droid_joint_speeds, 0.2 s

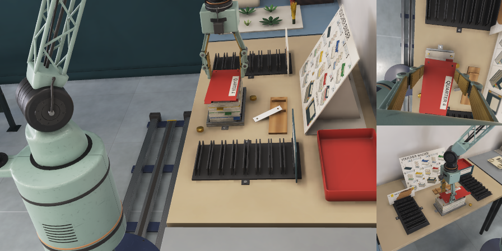R joints 53 25 120 0 34 -51, 402 -497 129, 0 0 -100, -3 -100 0, 104. Torso joints 12. Camera -1106 -678 942, 81 19 -56, 13 -98 -13

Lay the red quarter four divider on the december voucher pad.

[0.00, 0.00, 0.00, 0.03, 0.02, -0.17, 0.48, 0.000]
